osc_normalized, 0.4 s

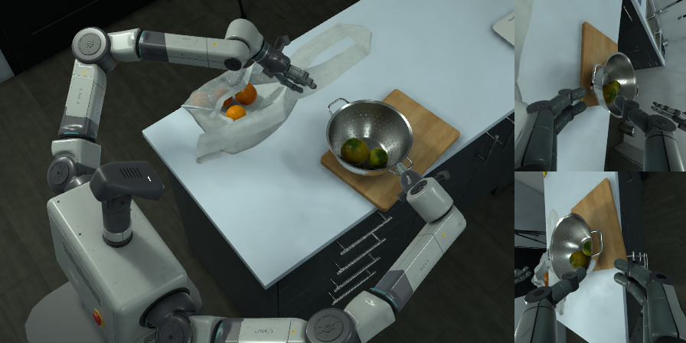R 756 -251 223, 36 53 -77, -1 -82 -57, 39, tips 0 -29 145, 12 27 146, -12 28 147. L 746 142 226, 48 -59 -65, 9 -71 70, 39, tips 0 29 145, 12 -28 147, -12 -27 147. Camera -11 -750 1722, 28 43 -86, 80 -59 -4

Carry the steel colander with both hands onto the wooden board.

[-0.001, 0.002, 0.002, 0.000, 0.000, 0.000, 0.38, 0.000, 0.000, 0.000, 0.000, 0.000, 0.000, 0.000, 0.000, 0.000, -0.004, 0.003, 0.001, 0.000, 0.000, 0.000, 0.37, 0.000, 0.000, 0.000, 0.000, 0.000, 0.000, 0.000, 0.000, 0.000]
